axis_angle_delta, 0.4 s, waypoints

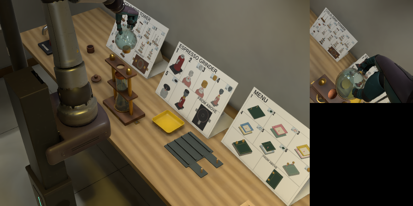R 458 288 456, -1 0 -100, 97 26 -1, 44, tips 15 13 124, 24 71 125, 7 71 125, -10 43 56, -22 42 51. Base. Camera -359 -1049 1377, 44 61 -65, 81 -59 0

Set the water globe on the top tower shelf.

position: -4.0 0.2 -4.6; rotation: 0.80 0.20 0.57 0.4; gripper: 2.9; thumb: 0.2 2.2 -0.4; index: -0.1 -1.1 -0.2; middle: 0.0 -1.1 -0.3; ring: 0.0 0.0 0.0; little: 0.0 0.0 0.0
base: 0.0 0.0 0.0
